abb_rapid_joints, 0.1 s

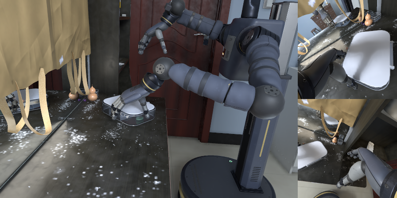R joints 108 12 -87 104 -104 92 -70, 478 69 470, -5 22 -97, 97 -23 -11, 96, tips 15 -12 123, 21 106 124, 4 106 125, -13 107 122, -28 104 102. L joints 22 64 -20 108 59 -64 30, 534 358 276, 0 -17 -99, -100 -1 0, 96, tips 15 12 123, 21 -105 124, 4 -106 125, -13 -107 122, -28 -104 102. Torso joints 567. Camera 454 1135 621, 2 -94 -34, -100 -5 6
T_ROB_R: MoveAbsJ [108.0,12.0,-86.7,104.1,-103.9,91.6,-70.1], vmax, fine, tool0;
T_ROB_R: g_MoveTo 96.0;
T_ROB_R: Set_thumb [14.9,-12.0,123.1];
T_ROB_R: Set_index [21.1,105.6,124.2];
T_ROB_R: Set_middle [3.9,106.3,125.3];
T_ROB_R: Set_ring [-12.6,106.7,121.6];
T_ROB_R: Set_little [-28.2,104.3,102.2];
T_ROB_L: MoveAbsJ [22.3,63.9,-20.1,107.8,59.2,-63.8,30.0], vmax, fine, tool0;
T_ROB_L: g_MoveTo 96.0;
T_ROB_L: Set_thumb [15.0,12.1,123.0];
T_ROB_L: Set_index [21.5,-105.0,124.1];
T_ROB_L: Set_middle [4.0,-106.2,125.3];
T_ROB_L: Set_ring [-12.6,-106.9,121.5];
T_ROB_L: Set_little [-28.2,-104.4,102.2];
Set_torso [567.0];

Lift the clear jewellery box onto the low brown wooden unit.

T_ROB_R: MoveAbsJ [105.6,9.1,-87.8,99.8,-105.7,89.9,-66.3], vmax, fine, tool0;
T_ROB_L: MoveAbsJ [22.8,62.2,-21.3,111.0,56.3,-65.8,33.7], vmax, fine, tool0;
T_ROB_L: Set_thumb [15.0,12.0,123.1];
T_ROB_L: Set_index [21.1,-105.6,124.2];
